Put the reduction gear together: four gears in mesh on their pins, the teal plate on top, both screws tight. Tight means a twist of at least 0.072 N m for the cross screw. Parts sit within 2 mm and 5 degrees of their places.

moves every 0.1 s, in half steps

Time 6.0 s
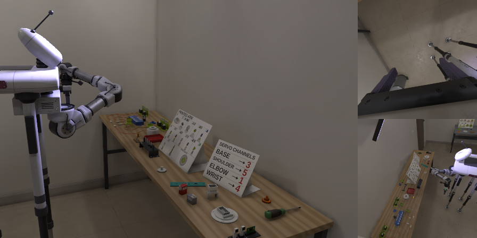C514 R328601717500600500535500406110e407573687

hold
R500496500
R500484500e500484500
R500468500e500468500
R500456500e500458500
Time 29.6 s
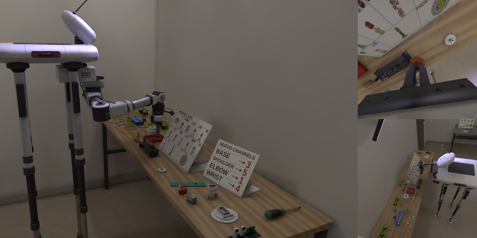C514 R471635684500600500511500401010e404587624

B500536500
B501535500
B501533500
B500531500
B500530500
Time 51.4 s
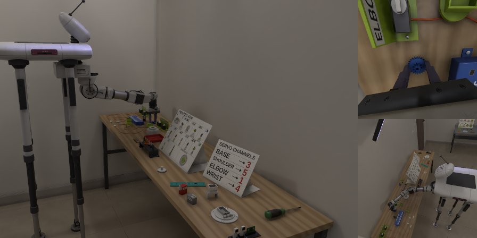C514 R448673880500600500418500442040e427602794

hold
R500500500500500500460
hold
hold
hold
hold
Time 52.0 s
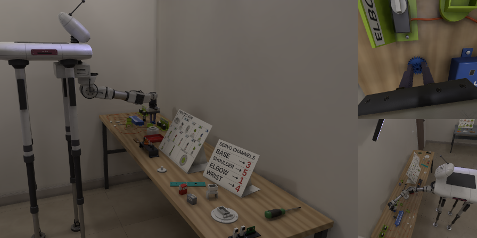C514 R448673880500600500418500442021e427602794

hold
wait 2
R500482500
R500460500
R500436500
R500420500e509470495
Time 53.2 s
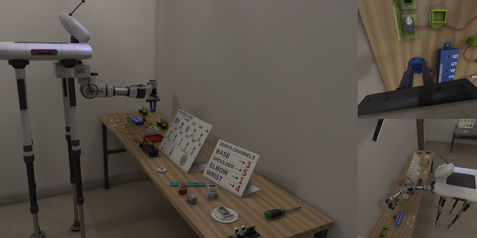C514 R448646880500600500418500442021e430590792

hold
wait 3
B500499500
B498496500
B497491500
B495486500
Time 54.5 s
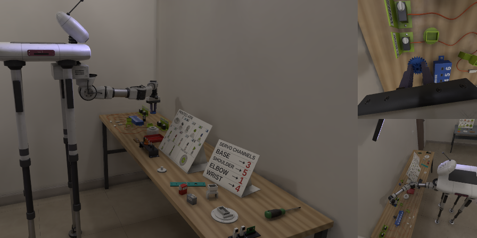C514 R450646864500600500418500442021e432590776

R500498500 B487463500
B486461500
B486459501
B485458501
B485457500
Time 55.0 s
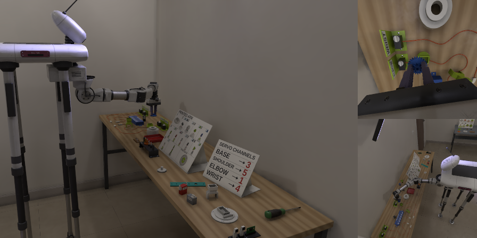C514 R453646842500600500419500442021e435590754

B485457500
B486458500
B486459500
B486461500
B487463500
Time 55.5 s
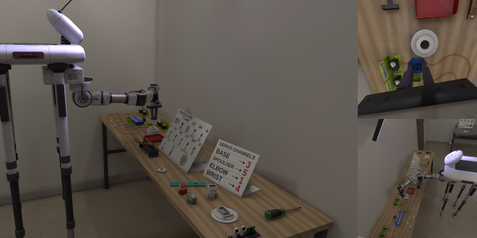C514 R456646818500600500419500442021e438590729

B488465500
B489469500
B490473500
B492477500
B494480500
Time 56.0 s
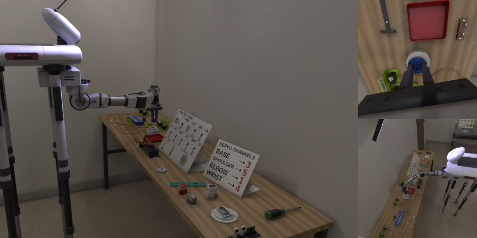C514 R458646800500600500419500442021e440590712

B495485500
B496490500
B498495500
hold
hold
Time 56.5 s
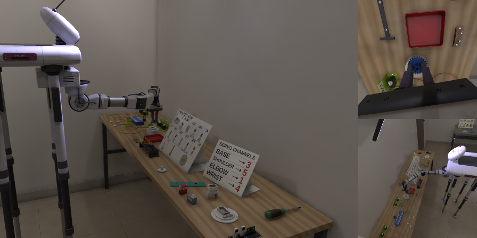C514 R459646795500600500419500442021e441590707

hold
hold
hold
hold
R499492492500496500500
R500484480500492500500
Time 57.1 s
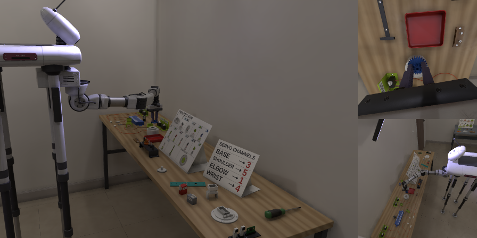C514 R458646795500600500419500441021e441590707

R499486454500484500500
R497496428500474500500
R497500410500468502500
R496500402498464502500
R496500400498462502500
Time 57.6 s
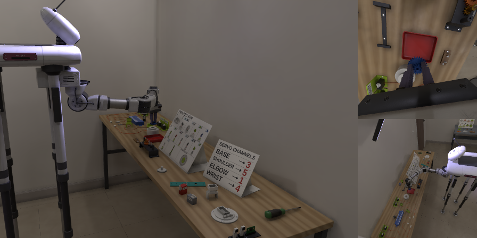C514 R458644778501600501433501425021e449591686

R496500398498462502500
R498500398498462500500e512508398
R498500398498460500500e506508399
R496500398498460502500e500506401
R496498398498462502500e494504398
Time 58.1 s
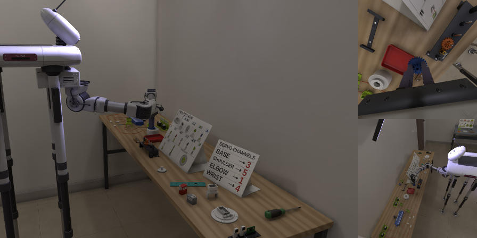C514 R457644748501600500468501405021e452592658

R496498398498462502500e486506401
R496500398498462500500
R496502402500462500500
R497504408500466502500
R498512432498474502500
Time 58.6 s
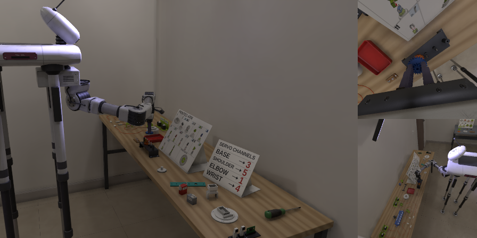C514 R456644721500600501502501400021e446593631

R499522458498484500500
R500528480498492500500
R501526492
R500516498
hold
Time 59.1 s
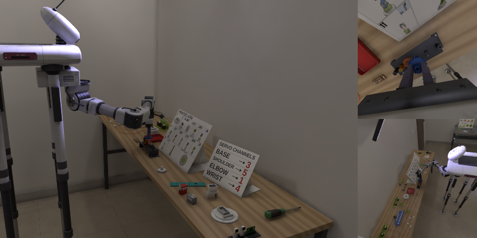C514 R456650715500600500510500401021e444595626

hold
hold
R502506502500502500500
R504514502
R502518502500502500500
R500516500
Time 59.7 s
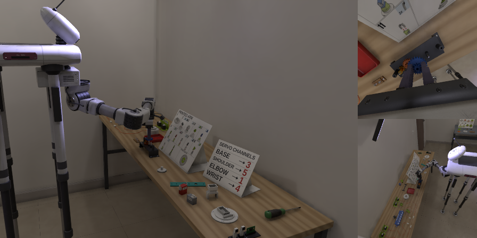C514 R456652715500600500509500400021e444596626

R500514500
R500512500
R500508500
hold
R500500500
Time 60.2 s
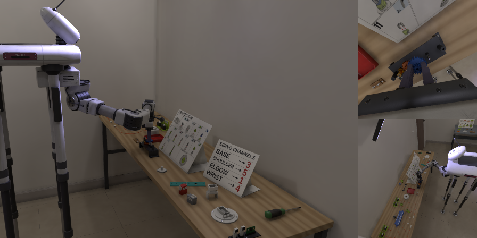C514 R456655715500600500509500400021e444597626

hold
R500502500
R500510500e498514498
R500518500
R500518500
R500516500
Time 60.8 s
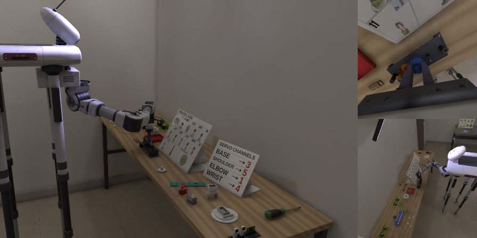C514 R456658715500600500509500400021e443600626

R500514500
R500512500
R500508500
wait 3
R500500500500500500514
R500500500500500500507
hold
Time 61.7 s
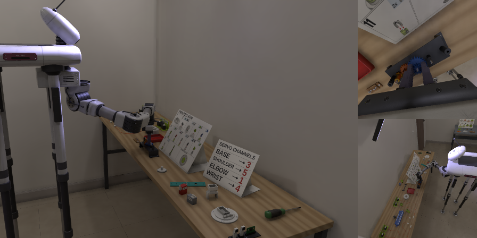C514 R456660715500600500509500400021e443601626

hold
hold
hold
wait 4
R498500502
hold
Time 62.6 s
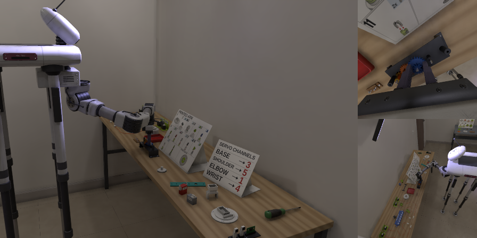C514 R456660715500600500509500400028e443601626

hold
R498482500
R498462500502500500500
R503444492
R508438479500500500503
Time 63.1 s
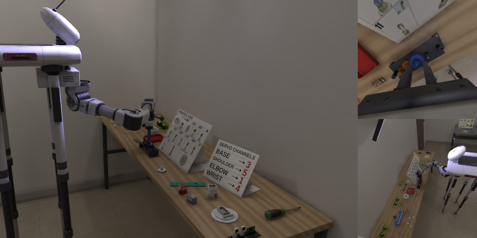C514 R456651714500600501509500400028e443597625

R515446458
R523460437e476484449
R530478416e462494432
R535492403e453496427
R536500399e449494429
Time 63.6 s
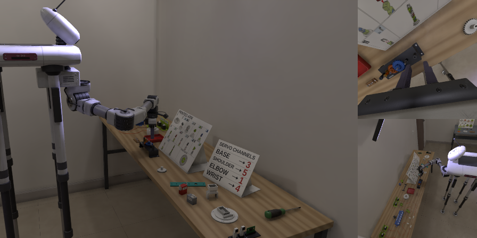C514 R464644693500600501509501400031e435593610

R536502397e446496432
R536500397e447500442
R536500397
R536500397
R536502399
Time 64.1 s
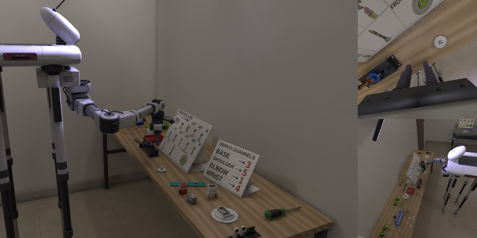C514 R473644665500600501509501400031e420592594

R533510405
R528520414
R524534431e472518483
R520550447
R512562466
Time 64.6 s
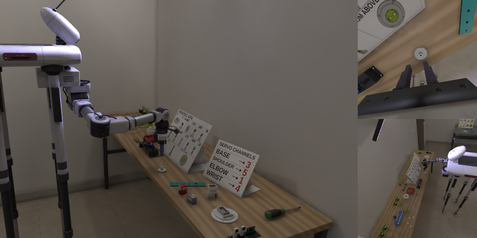C514 R480651646500600501509501400031e411595587

R506562481
R503552494
R502536498
R500518500
hold
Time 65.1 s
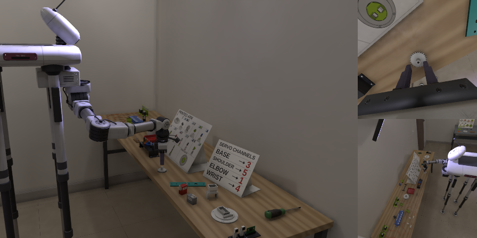C514 R481663644500600500509500400031e410600588

hold
hold
R500512498
R502526496
R502530498
R502530500e498520504
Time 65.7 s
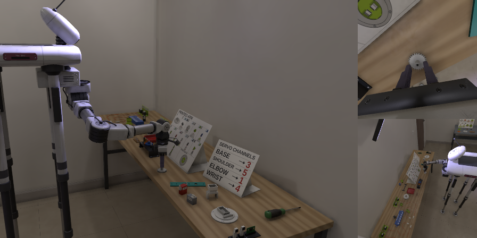C514 R481668643500600500509500400031e410601588

R500528500
R500522500
R500510498
R500504500
hold
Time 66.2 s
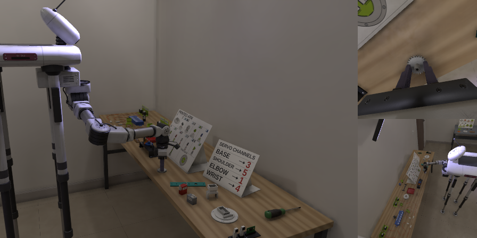C514 R481672643500600500509500400031e409604589

hold
R500500500500500500469
hold
hold
hold
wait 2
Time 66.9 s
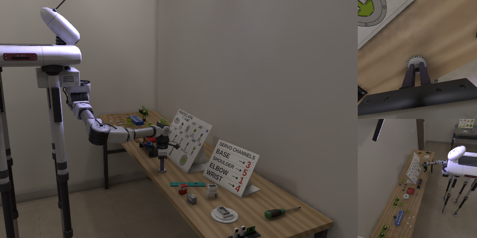C514 R481672643500600500509500400013e409604589

hold
hold
R500482500
R500464500
R500448500
R500440500
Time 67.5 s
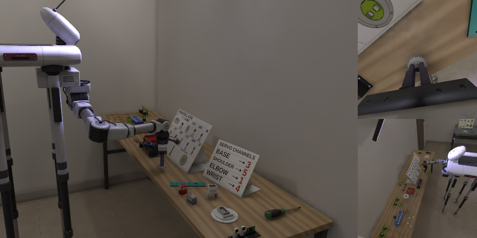C514 R481664643500600500509500400013e410601588

R500448500
R500466500e502492500
R500484500e502500502
R500496500
hold
hold
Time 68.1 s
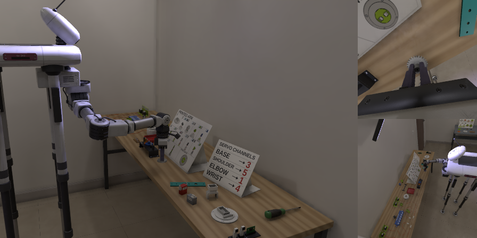C514 R481657643500600500509500400013e410597587

R500484500
R500468502
R497456508
R492450521
R487454540
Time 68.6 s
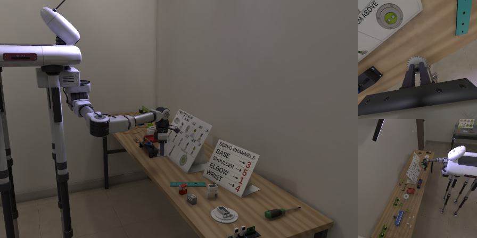C514 R480648645500600500509500400013e411593587

R481466559
R475482576
R470492588e540506532
R469498594
R469500594
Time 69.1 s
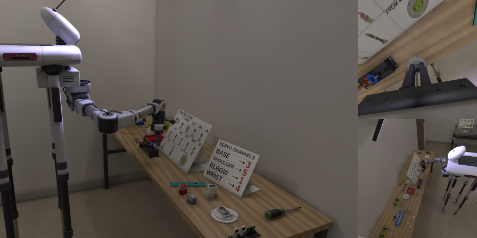C514 R473643667500600500509500400013e420591594

R469500592
R469498592500498500500
R467498595
R469498594e549506561
R470500590e546510563
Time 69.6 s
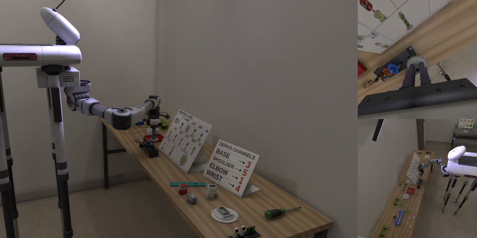C514 R465643692500600500509500400013e434591608

R471502582
R479512561
R486524538
R494528519
R499524506
